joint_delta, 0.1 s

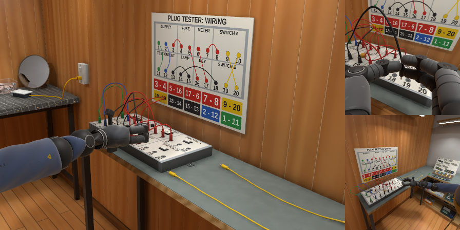R joints -4 31 -34 107 8 -7 107, 718 -91 130, 88 46 -13, 47 -88 9, 1, tips 0 -13 159, 15 7 158, -15 13 161. Torso joints 930. Base. Camera 244 -1148 546, 47 83 -30, 87 -49 1

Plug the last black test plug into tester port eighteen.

R556551488452368591591499t500506496i500498499m500493497 B500500500
